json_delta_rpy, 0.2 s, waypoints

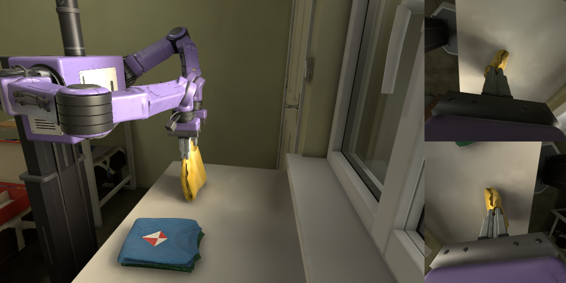R 423 -25 931, 0 7 -100, -100 -5 0, 4. L 415 102 931, 0 -7 -100, 100 5 0, 5. Base. Camera 661 -794 1258, -18 93 -33, 98 19 1

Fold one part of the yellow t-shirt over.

{"right": {"position": {"x": 8.8, "y": 0.3, "z": 30.0}, "rotation": {"roll": 0.3, "pitch": 0.2, "yaw": 0.0}, "grip": 0.01}, "left": {"position": {"x": 8.5, "y": 0.4, "z": 29.5}, "rotation": {"roll": -0.2, "pitch": -0.1, "yaw": -0.1}, "grip": 0.00}}
